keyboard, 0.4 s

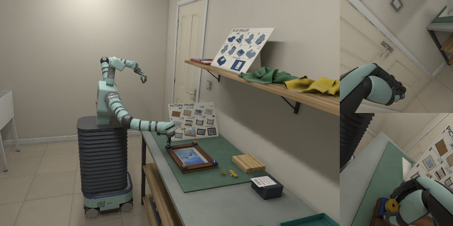R 28 738 1448, 1 100 1, 8 -1 100, 27, tips 12 20 105, 20 59 105, 5 59 105. L -252 479 2336, 1 100 0, -96 1 -27, 0, tips 12 -36 104, 20 -41 105, 6 -43 105. Base. Camera 1635, 2 33 95, 100 -5 0

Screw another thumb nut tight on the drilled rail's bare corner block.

R> r1 q21 x9 thumb 1 9 -2 index -1 -4 0 middle 0 -3 0
